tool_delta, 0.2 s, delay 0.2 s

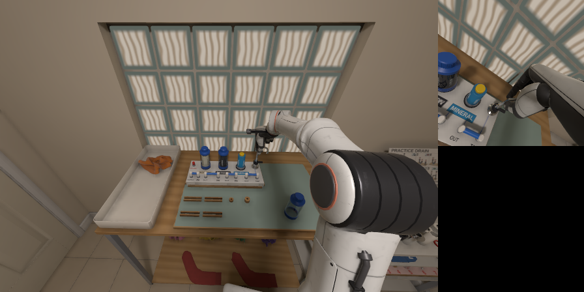R 220 517 682, 1 100 6, 2 -6 100, 0, tips 21 53 176, 23 80 178, 9 64 90, -14 61 79, -31 59 72. Base. Camera 697, 0 58 81, 100 0 0

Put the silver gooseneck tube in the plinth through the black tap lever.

R499500500500500500505t500494500i499507500m500499502r500499502l500499502 B500500500
